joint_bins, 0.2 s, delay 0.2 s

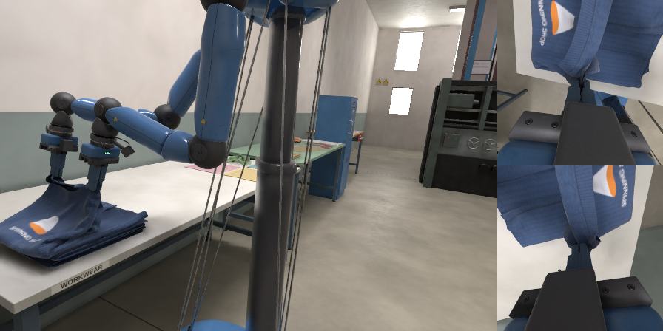R joints -16 24 78 3 -94 -129, 590 -61 999, 12 8 -99, 56 82 14, 2. L joints -26 -2 112 -5 -99 -9, 426 67 996, 20 -1 -98, -55 -83 -10, 7. Torso joints 840. Base. Camera 95 977 1266, -12 -97 -20, -99 11 7

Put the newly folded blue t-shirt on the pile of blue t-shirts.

133 122 130 132 132 123 6 117 129 120 121 130 137 21 128 128 128 128
